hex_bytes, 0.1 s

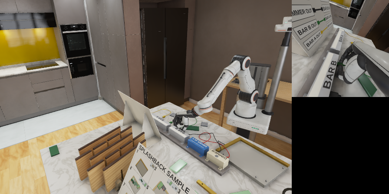R 205 767 1124, -30 95 -13, -48 -3 87, 0, tips 22 51 154, 26 81 156, 9 64 89, -14 62 80, -31 59 72. Base. Camera 795, -2 40 92, 100 4 0

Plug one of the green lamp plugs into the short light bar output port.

8117FF7FC800800800FFF800800800800800800800800800800800800800800800800800800
